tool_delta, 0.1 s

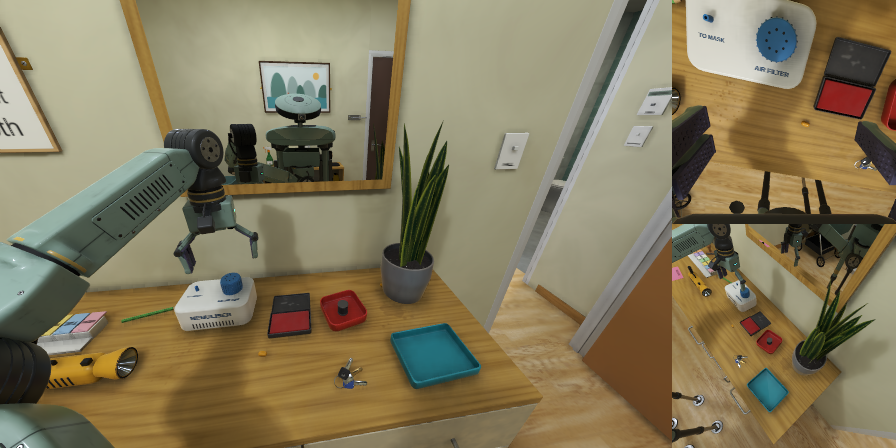R -254 296 424, 0 100 0, 94 0 34, 120. Base. Camera 504, 0 43 90, 100 0 0

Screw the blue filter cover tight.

done
